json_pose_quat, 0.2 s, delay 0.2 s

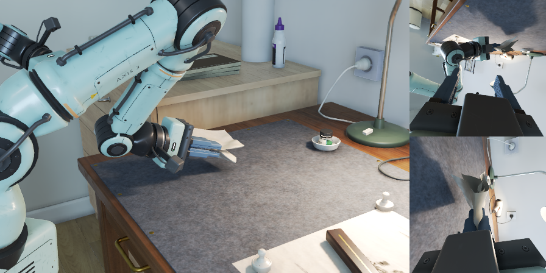R 356 -360 68, 66 -67 -34, 24 -24 94, 7. L 320 -100 195, -19 -91 -38, 98 -21 0, 70. Camera -534 -608 464, 89 26 -37, 27 -96 -3
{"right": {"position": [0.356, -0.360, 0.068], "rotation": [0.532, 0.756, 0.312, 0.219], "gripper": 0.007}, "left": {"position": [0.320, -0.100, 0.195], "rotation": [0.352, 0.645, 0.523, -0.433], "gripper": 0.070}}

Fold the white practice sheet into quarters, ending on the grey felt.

{"right": {"position": [0.322, -0.326, 0.031], "rotation": [0.473, 0.794, 0.328, 0.196], "gripper": 0.004}}
